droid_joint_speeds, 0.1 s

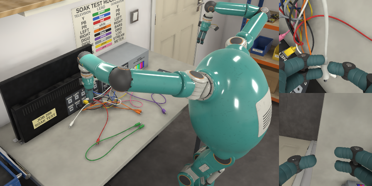R joints 104 118 -72 126 111 -88 -71, 345 -400 1051, 10 2 -99, -25 97 -1, 26, tips 0 -22 130, 12 21 131, -12 21 130. L joints 118 89 -105 89 110 -77 -16, 512 423 976, 4 -3 -100, -82 57 -5, 4, tips 0 11 129, 12 -9 130, -12 -11 130. Torso joints 442. Base. Camera -369 1118 1785, 51 -64 -57, -78 -63 1

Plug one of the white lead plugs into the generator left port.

[0.02, 0.01, 0.02, 0.00, 0.01, -0.02, 0.00, 0.79, 0.000, 0.000, 0.000, 0.000, 0.000, 0.000, 0.000, 0.000, 0.000, 0.08, -0.39, 0.10, 0.32, -0.05, 0.02, 0.01, 1.00, 0.000, 0.000, 0.000, 0.000, 0.000, 0.000, 0.000, 0.000, 0.000, -0.004, 0.000, 0.000, 0.00]
